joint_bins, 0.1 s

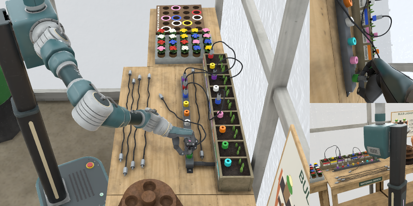R joints 40 83 -86 104 -8 -48 68, 443 -511 50, 12 -63 -76, 99 9 9, 3, tips 15 33 107, 18 58 110, 7 45 62, -10 43 56, -22 42 51. Torso joints 762. Base. Camera -40 -1353 1192, 28 69 -67, 92 -40 -3

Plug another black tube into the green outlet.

129 129 129 128 129 128 126 0 128 128 128 128 128 128 128 128 128 128 128 128 128 128 128 128 128 128 128
